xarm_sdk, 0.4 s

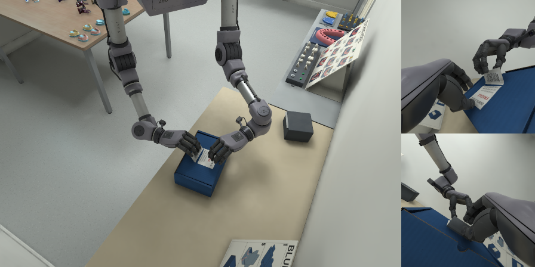R 423 -111 110, 62 53 -58, 44 38 81, 13, tips 15 35 123, 22 63 125, 5 63 125, -12 63 121, -32 65 110. L 488 -61 110, 7 -65 -76, -7 75 -65, 24, tips 9 -23 125, 22 -63 125, 5 -62 125, -12 -63 121, -32 -64 109. Base. Camera 928 -382 944, -53 31 -79, 47 88 3
right.set_servo_cartesian([423.5, -110.7, 110.4, 125.7, 0.0, 130.7])
right.set_gripper_position(111)
right.move_thumb(14.8, 35.2, 122.7)
right.move_index(21.9, 62.8, 125.2)
right.move_middle(5.0, 62.8, 125.3)
right.move_ring(-12.2, 63.3, 121.4)
right.move_little(-31.8, 64.7, 109.7)
left.set_servo_cartesian([488.1, -60.8, 109.6, -139.1, 0.5, -174.3])
left.set_gripper_position(216)
left.move_thumb(8.7, -23.2, 124.6)
left.move_index(21.9, -62.9, 125.2)
left.move_middle(5.0, -62.4, 125.0)
left.move_ring(-12.2, -63.3, 121.4)
left.move_little(-31.6, -64.1, 109.4)
base.move(0.0, 0.0, 0.0)

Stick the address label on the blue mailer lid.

right.set_servo_cartesian([421.4, -110.7, 107.4, 125.9, -0.1, 130.7])
right.set_gripper_position(191)
right.move_thumb(15.9, 25.9, 125.6)
right.move_index(22.3, 62.9, 125.2)
right.move_middle(5.0, 62.8, 125.1)
right.move_ring(-12.6, 63.0, 121.4)
right.move_little(-31.7, 64.7, 109.6)
left.set_servo_cartesian([478.9, -65.8, 85.2, -140.1, -0.6, -174.1])
left.set_gripper_position(186)
left.move_thumb(21.1, -26.7, 126.2)
left.move_index(21.8, -62.9, 125.2)
left.move_middle(5.0, -62.9, 125.0)
left.move_ring(-12.6, -64.1, 121.4)
left.move_little(-31.4, -64.7, 109.4)
base.move(-0.1, -0.1, 0.0)
